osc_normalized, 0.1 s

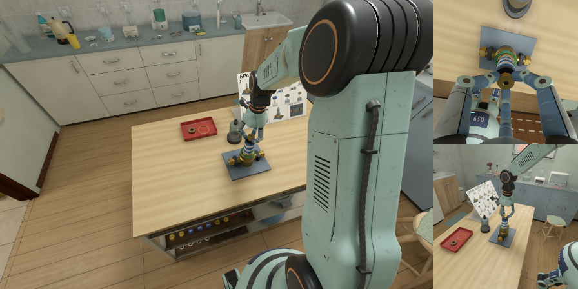R 478 -96 992, 0 0 -100, -31 -95 0, 24, tips 0 -20 146, 17 10 146, -17 10 146. Base. Camera 43 188 1553, 60 -19 -77, -30 -96 0

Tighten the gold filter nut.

[-0.001, 0.001, -0.006, 0.003, 0.006, -0.360, 0.87, 0.000, 0.000, 0.000, 0.000, 0.000, 0.000, 0.000, 0.000, 0.000, 0.000, 0.000, 0.000]
